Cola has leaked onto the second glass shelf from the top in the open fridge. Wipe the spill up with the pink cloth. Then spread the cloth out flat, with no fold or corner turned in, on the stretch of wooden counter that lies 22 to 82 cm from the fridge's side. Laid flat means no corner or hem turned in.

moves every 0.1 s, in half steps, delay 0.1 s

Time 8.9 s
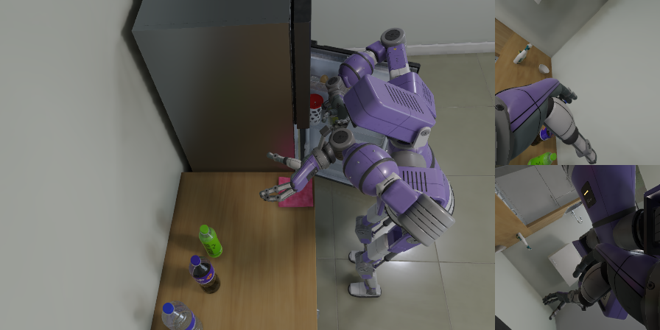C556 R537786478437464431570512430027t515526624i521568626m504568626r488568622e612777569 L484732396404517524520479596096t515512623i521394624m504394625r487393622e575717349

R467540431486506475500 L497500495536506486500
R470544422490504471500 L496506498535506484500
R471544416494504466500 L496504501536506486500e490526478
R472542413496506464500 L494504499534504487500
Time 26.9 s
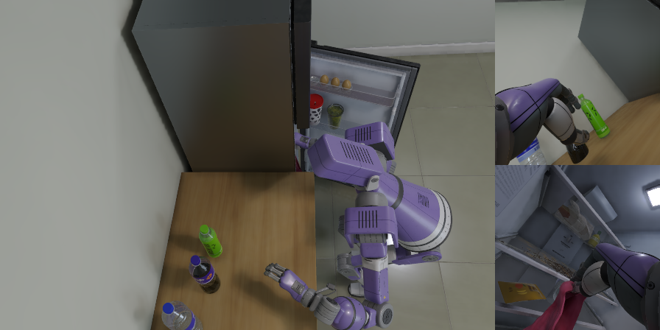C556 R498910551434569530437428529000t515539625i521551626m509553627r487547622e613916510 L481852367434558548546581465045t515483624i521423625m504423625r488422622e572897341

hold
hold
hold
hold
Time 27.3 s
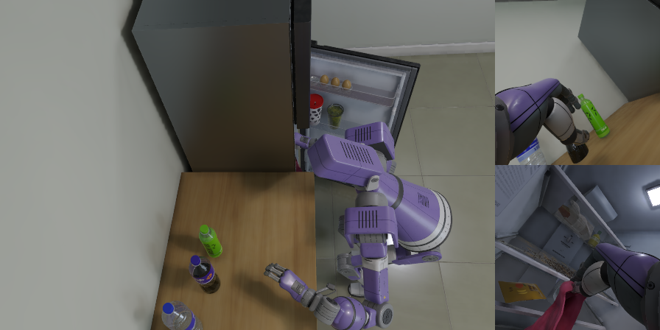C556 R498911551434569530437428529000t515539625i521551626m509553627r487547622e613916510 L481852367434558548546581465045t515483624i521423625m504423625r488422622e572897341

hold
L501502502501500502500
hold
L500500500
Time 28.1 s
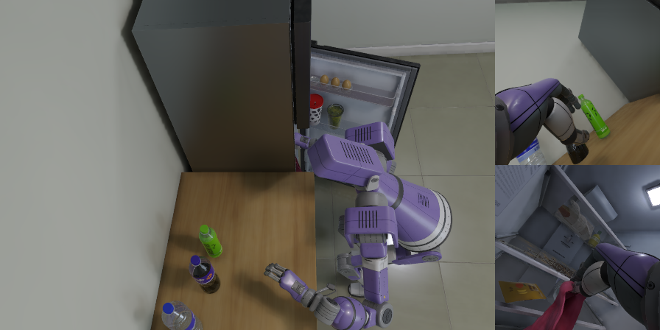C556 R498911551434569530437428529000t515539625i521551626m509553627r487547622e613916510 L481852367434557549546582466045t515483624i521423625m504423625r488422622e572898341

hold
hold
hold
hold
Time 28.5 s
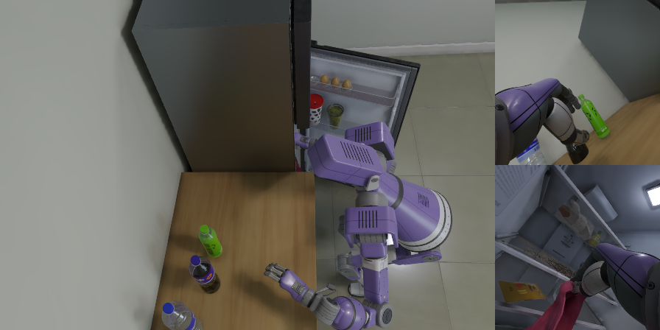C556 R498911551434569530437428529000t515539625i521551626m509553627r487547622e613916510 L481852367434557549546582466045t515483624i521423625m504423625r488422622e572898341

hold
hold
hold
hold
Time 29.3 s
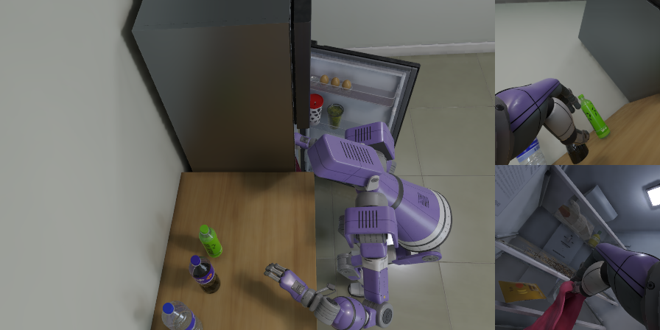C556 R498911551434569530437428529000t515539625i521551626m509553627r487547622e613916510 L481852367434557549546582466045t515483624i521423625m504423625r488422622e572898341

hold
hold
hold
hold
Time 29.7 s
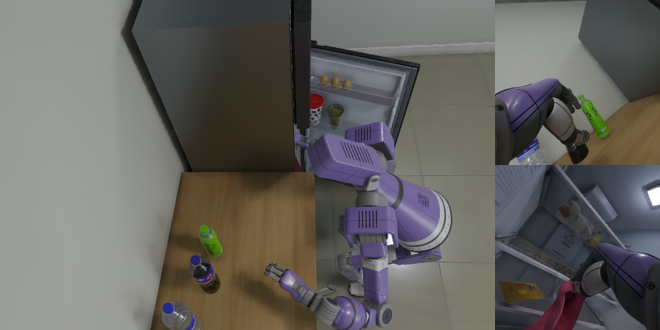C556 R498911551434569530437428529000t515539625i521551626m509553627r487547622e613916510 L481852367434557549546582466045t515483624i521423625m504423625r488422622e572898341

hold
hold
hold
hold
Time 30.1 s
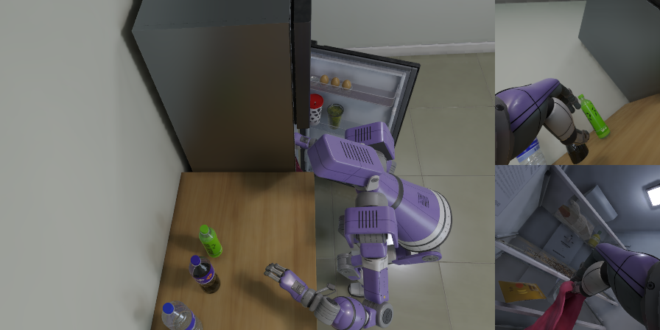C556 R498911551434569530437428529000t515539625i521551626m509553627r487547622e613916510 L481852367434557549546582466045t515483624i521423625m504423625r488422622e572898341

hold
hold
hold
hold
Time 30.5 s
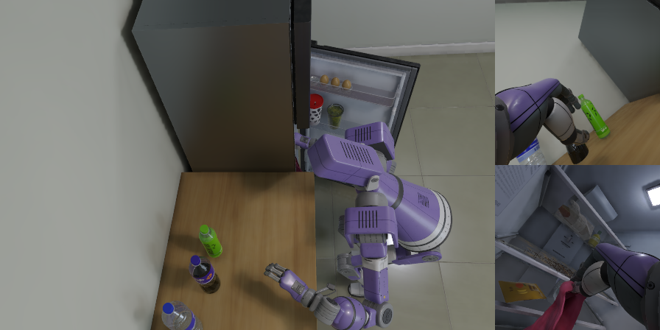C556 R498911551434569530437428529000t515539625i521551626m509553627r487547622e613916510 L481852367434557549546582466045t515483624i521423625m504423625r488422622e572898341

hold
hold
hold
hold
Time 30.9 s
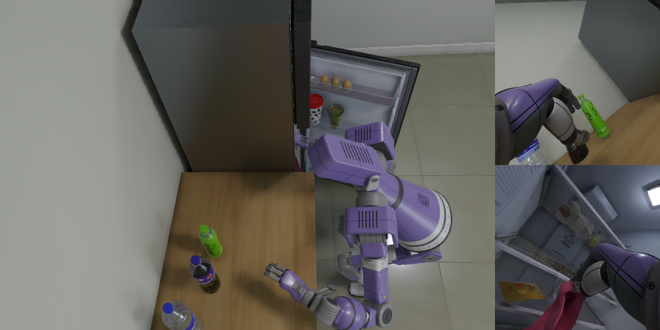C556 R498911551434569530437428529000t515539625i521551626m509553627r487547622e613916510 L481852367434557549546582466045t515483624i521423625m504423625r488422622e572898341

hold
hold
hold
hold
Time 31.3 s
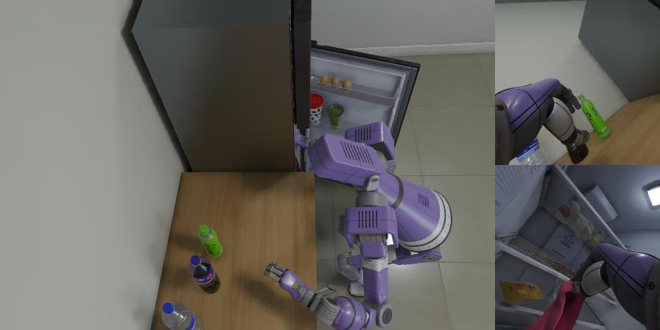C556 R498911551434569530437428529000t515539625i521551626m509553627r487547622e613916510 L481852367434557549546582466045t515483624i521423625m504423625r488422622e572898341

hold
hold
hold
hold
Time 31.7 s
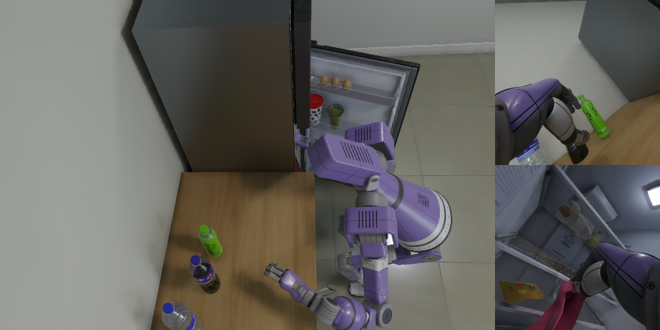C556 R498911551434569530437428529000t515539625i521551626m509553627r487547622e613916510 L481852367434557549546582466045t515483624i521423625m504423625r488422622e572898341

hold
hold
hold
hold
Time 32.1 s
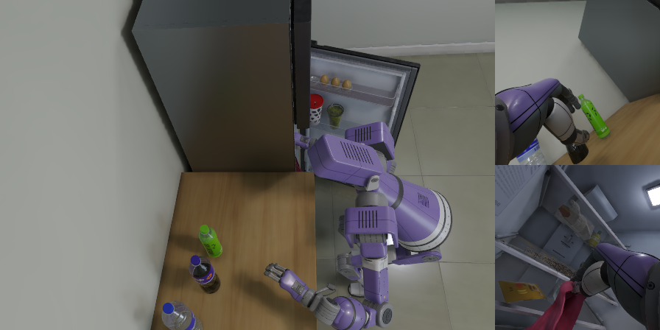C556 R498911551434569530437428529000t515539625i521551626m509553627r487547622e613916510 L481852367434557549546582466045t515483624i521423625m504423625r488422622e572898341

hold
hold
hold
hold
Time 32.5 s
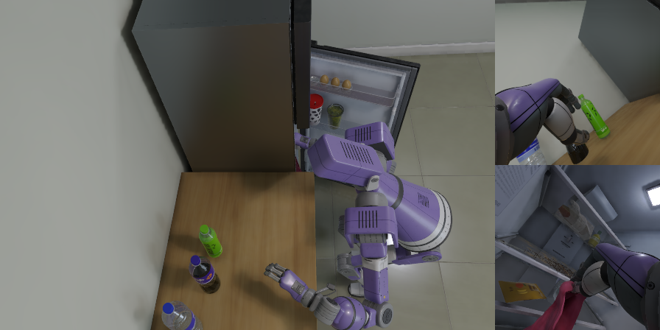C556 R498911551434569530437428529000t515539625i521551626m509553627r487547622e613916510 L481852367434557549546582466045t515483624i521423625m504423625r488422622e572898341

hold
hold
hold
hold
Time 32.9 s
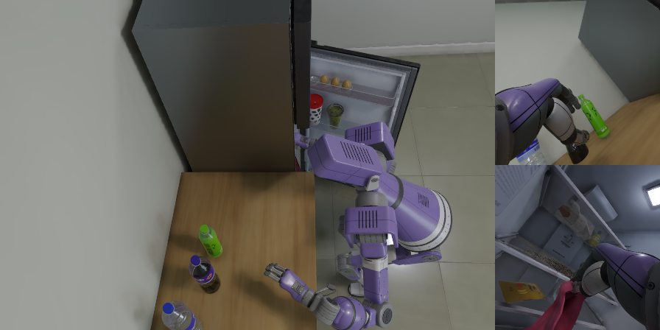C556 R498911551434569530437428529000t515539625i521551626m509553627r487547622e613916510 L481852367434557549546582466045t515483624i521423625m504423625r488422622e572898341

hold
hold
hold
hold
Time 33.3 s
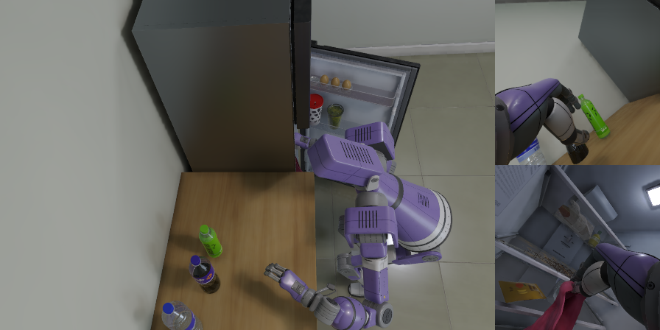C556 R498911551434569530437428529000t515539625i521551626m509553627r487547622e613916510 L481852367434557549546582466045t515483624i521423625m504423625r488422622e572898341

hold
hold
hold
hold
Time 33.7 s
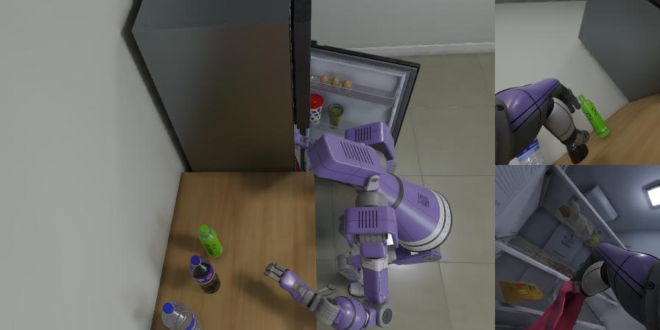C556 R498911551434569530437428529000t515539625i521551626m509553627r487547622e613916510 L481852367434557549546582466045t515483624i521423625m504423625r488422622e572898341

hold
hold
hold
hold
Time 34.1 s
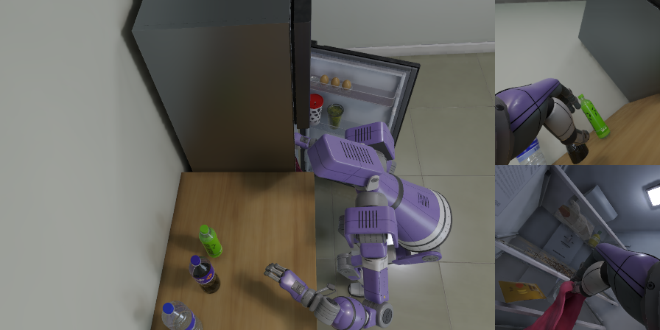C556 R498911551434569530437428529000t515539625i521551626m509553627r487547622e613916510 L481852367434557549546582466045t515483624i521423625m504423625r488422622e572898341

hold
hold
hold
hold
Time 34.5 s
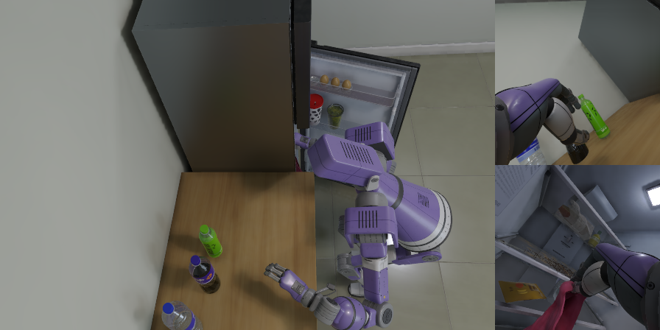C556 R498911551434569530437428529000t515539625i521551626m509553627r487547622e613916510 L481852367434557549546582466045t515483624i521423625m504423625r488422622e572898341

hold
R495498492496496498500
R487496480492492495500
R477490465487484494500
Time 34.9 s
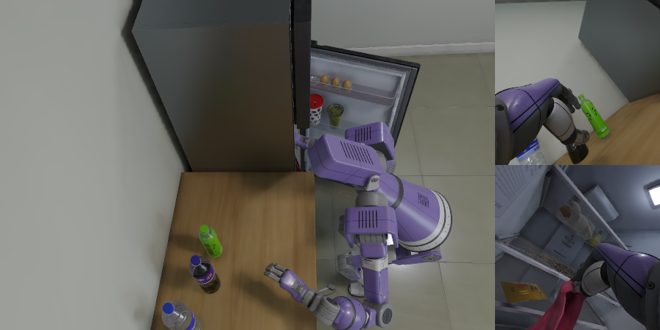C556 R497911550435570527436429529000t515539625i521551626m509553627r487547622e613916510 L481852367434557549546582466045t515483624i521423625m504423625r488422622e572898341

R467488453481478493500
R459486441475474490500
R456486436473472489500
R454488441473472491500
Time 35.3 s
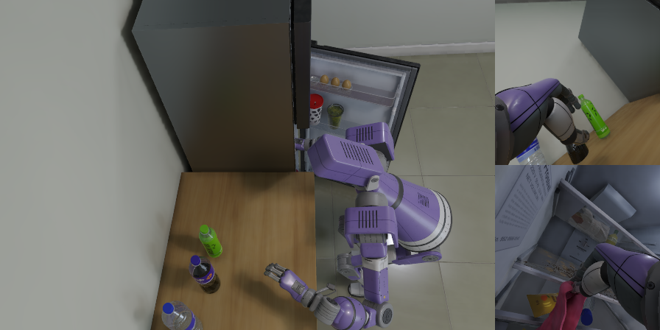C556 R490909539436577507427437528000t515539625i521551626m509553627r487547622e609914520 L481852367434557549546582466045t515483624i521423625m504423625r488422622e572898341

R453492450471472495500
R453498461468476502500
R453502471468478506500
R450504482472480509500e464486533
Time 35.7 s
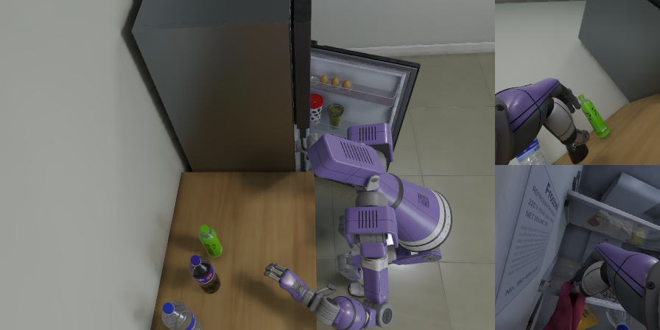C556 R480907528439576479421444526000t515539625i521551626m509553627r487547622e600912531 L481852367434557549546582466045t515483624i521423625m504423625r488422622e572898341

R446506490479482511500
R437506498494484513500
R430506506509488513500
R421504514522490515500
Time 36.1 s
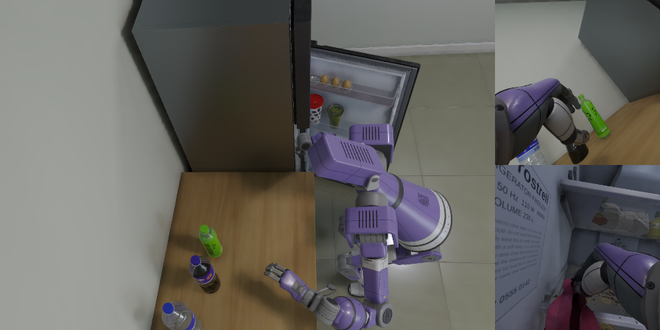C556 R468908525437569464422441521000t515539625i521551626m509553627r487547622e591908538 L481852367434557549546582466045t515483624i521423625m504423625r488422622e572897341

R418504518529494515500
R419502522529500512500
R417502523526504507500
R417502526524510504500
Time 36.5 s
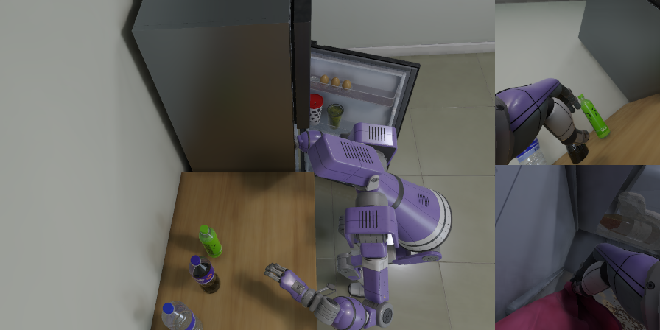C556 R451909529432569475428431507000t515539625i521551626m509553627r487547622e576904544 L481852367434557549546582466045t515483624i521423625m504423625r488422622e572897341

R419500529520514501500
R420502528517514501500
R420502531517516501500
R426502537516518502500
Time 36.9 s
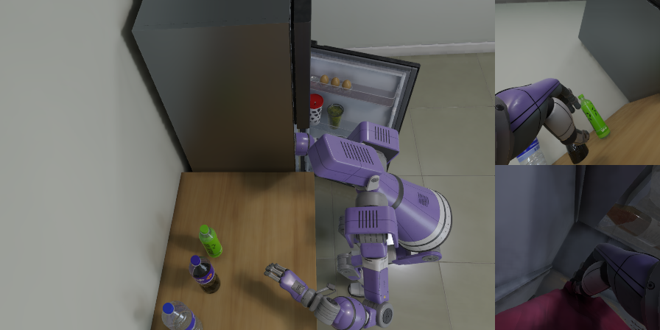C556 R434909536430570490429430504000t515539625i521551626m509553627r487547622e560903539 L481852367434557549546582466045t515483624i521423625m504423625r488422622e572897341

R435502543513518501500
R454502557510522501500
R468502569507524500500
R486502576504526499500
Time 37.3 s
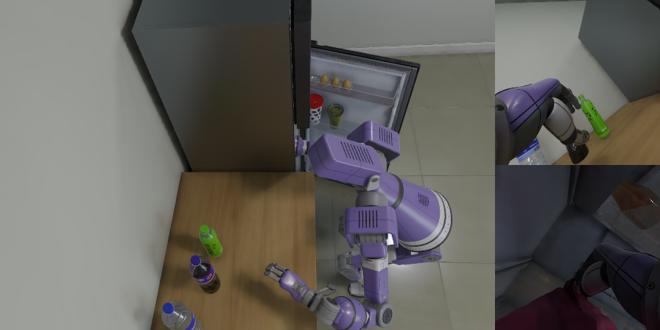C556 R422909546429570506430429508000t515539625i521551626m509553627r487547622e547900533 L481852367434557549546582466045t515483624i521423625m504423625r488422622e572897341

R494502585502528499500
R499502587500526500500
R502502587500524500500
R505502588500522500500
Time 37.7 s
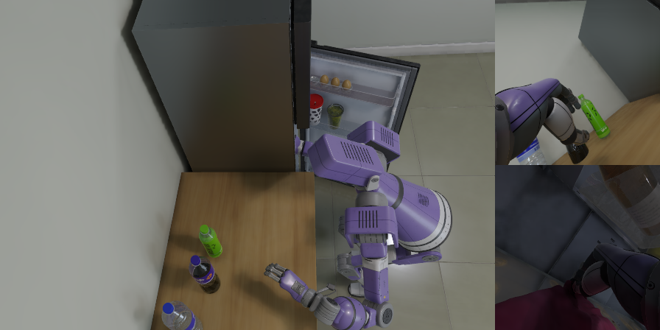C556 R420909564431570519433429519000t515539625i521551626m509553627r487547622e541898529 L481852367434557549546582466045t515483624i521423625m504423625r488422622e572897341

R507502587500522500500
R509502587502524499500
R511502586502524499500
R515502586500524500500
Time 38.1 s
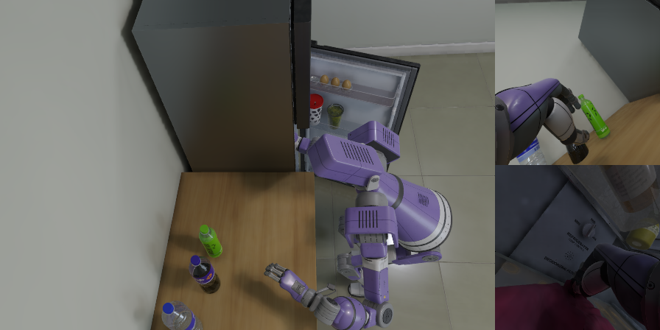C556 R422909582435570530436429530000t515539625i521551626m509553627r487547622e536894530 L481852367434557549546582466045t515483624i521423625m504423625r488422622e572897341

R523502583500524500500
R530502576502522499500
R540502572502520499500
R549502568500518500500
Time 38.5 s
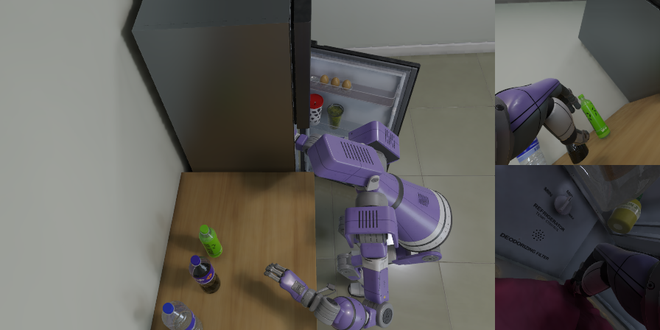C556 R427909599441570540442429539000t515539625i521551626m509553627r487547622e532889531 L481852367434557549546582466045t515483624i521423625m504423625r488422622e572897341

R558502560500518500500
R565502541502514499500
R574502521502510499500
R582502504500506500500
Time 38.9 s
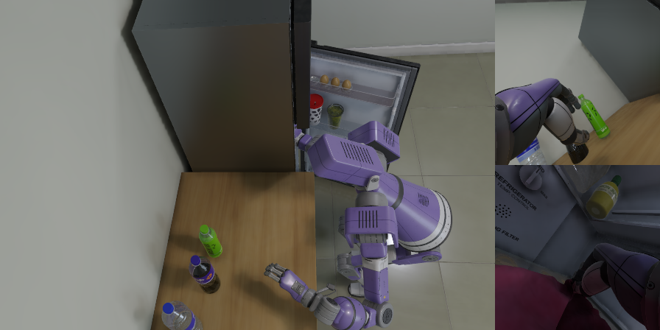C556 R439909610446570546446429545000t515539625i521551626m509553627r487547622e536892532 L481852367434557549546582466045t515483624i521423625m504423625r488422622e572897341

R588502492500504500500
R586502485500504500500
R587502484e565554472
R588500481500502500500e566548473
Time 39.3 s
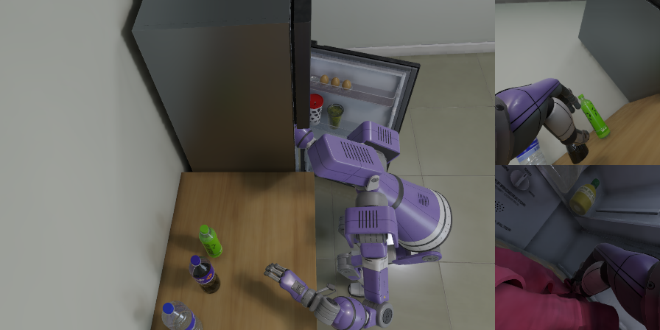C556 R457909609447570548448429547000t515539625i521551626m509553627r487547622e549905528 L481852367434557549546582466045t515483624i521423625m504423625r488422622e572897341

R587500476e574542478
R582498465500496500500
R580496450500490500500
R573494433499484498500
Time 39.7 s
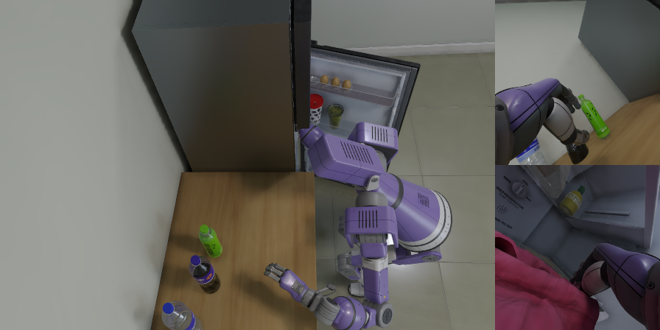C556 R475909604447570548447429546000t515539625i521551626m509553627r487547622e564914524 L481852367434557549546582466045t515483624i521423625m504423625r488422622e572897341

R566492421497478499500
R555492409498474501500
R548494402498472501500
R541496394498472501500
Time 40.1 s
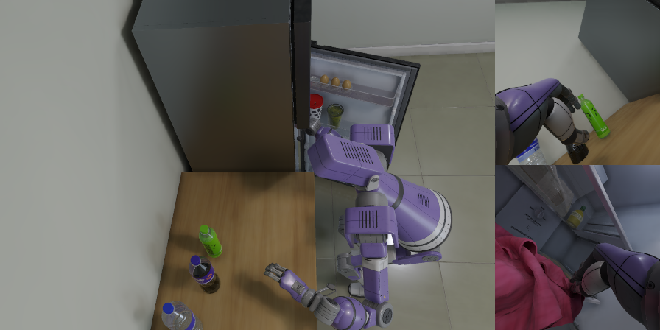C556 R488908588441571539441429539000t515539625i521551626m509553627r487547622e586918521 L481852367434557549546582466045t515483624i521423625m504423625r488422622e572898341

R535496396500472500500
R530496397500472500500
R527496406498474501500
R522498428498480501500
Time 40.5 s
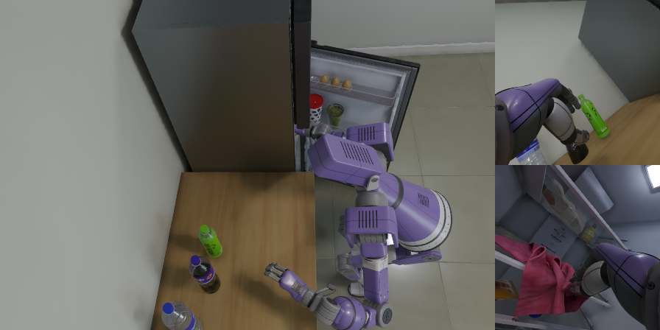C556 R496907567435571528435429527000t515539625i521551626m509553627r487547622e604916518 L481852367434557549546582466045t515483624i521423625m504423625r488422622e572898341

R513498454498486501500
R505500475e514496496
hold
hold
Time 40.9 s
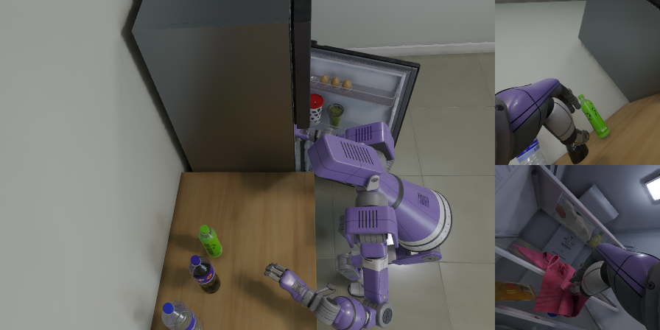C556 R498907559433571522433429523000t515539625i521551626m509553627r487547622e612914517 L481852367434557549546582466045t515483624i521423625m504423625r488422622e572898341

hold
hold
R500496500 L500496500
R500486500e504486509 L500488500e497490499
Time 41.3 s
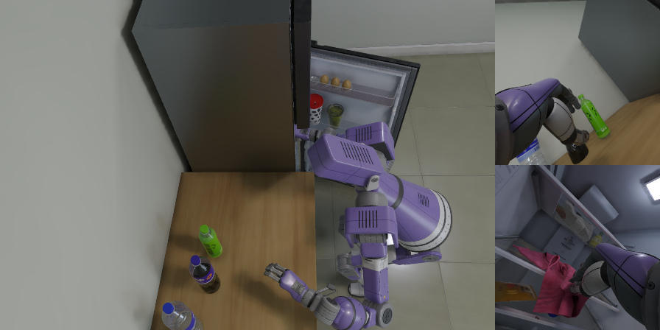C556 R498907559433571522433429523000t515539625i521551626m509553627r487547622e612914517 L481852367434557549546582466045t515483624i521423625m504423625r488422622e572898341

R500474500e506472513 L500476500e495480503
R499464498e508460512 L500466500e495470503
R500458500e505456511 L502456499e494462502
R500448500e503456512 L503448501e493456497
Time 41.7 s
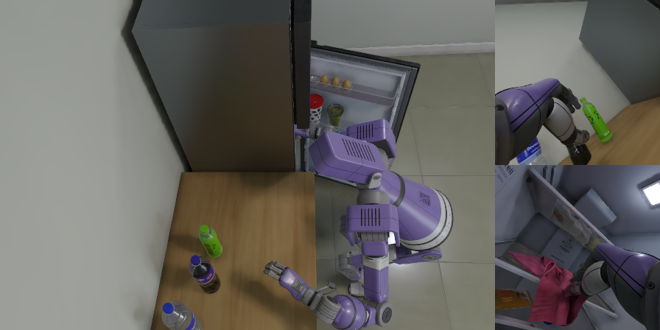C556 R498901559433571522433429523000t515539625i521551626m509553627r487547622e613909519 L481846367434557549546582466045t515483624i521423625m504423625r488422622e571894341

R500446500e502458511 L501446502e492456495
R500450500e501458509 L500452500e493456497
R500456500e502458506 L499456498e497460499
R500458500e502458503 L500456500e497460499
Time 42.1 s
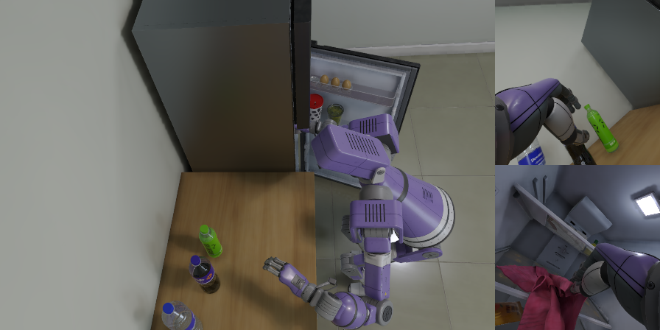C556 R498890559433571522433429523000t515539625i521551626m509553627r487547622e613900521 L481836367434557549546582466045t515483624i521423625m504423625r488422622e570885341

R500456500e501458504 L500456500e497458499
R500454500501500502500e501458504 L500454500e497458499
R500458500e502458503 L500458500e498460501
R500458500e501458504 L500456500501500502500e498460501
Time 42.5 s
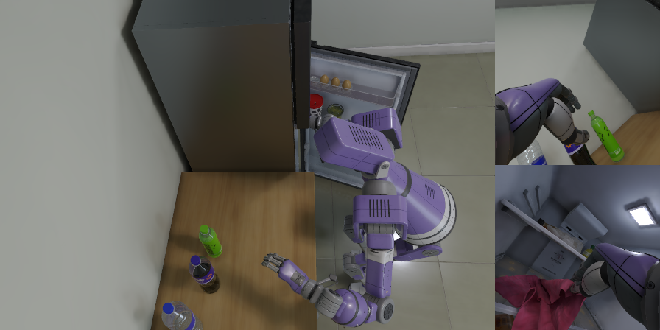C556 R498881559432570522434429522000t515539625i521551626m509553627r487547622e613892522 L481826367434557549546582466045t515483624i521423625m504423625r488422622e569876341

R500452500e499458506 L500454500e498458501
R499454498e499458506 L500456500e498458501
R499458498e501458504 L500458500e498460501
R500456500e501456504 L500456500e498458501
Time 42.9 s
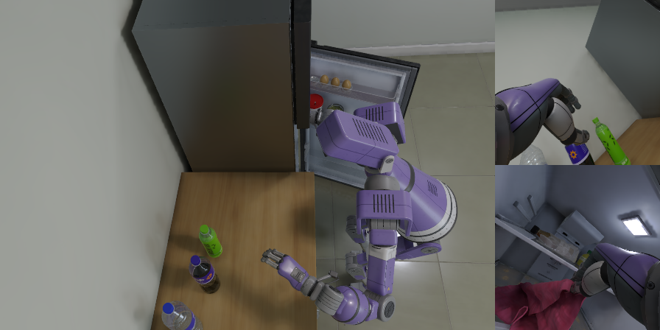C556 R498872558432570522434429522000t515539625i521551626m509553627r487547622e613883523 L481817367434557549545582466045t515483624i521423625m504423625r488422622e569868341

R500458500e502456503 L500458500e499458503
R500456500e502454503 L500456500e499456503
R500454500e502454503 L500454500e499454503
R501456502e501454502 L500458500e499456503
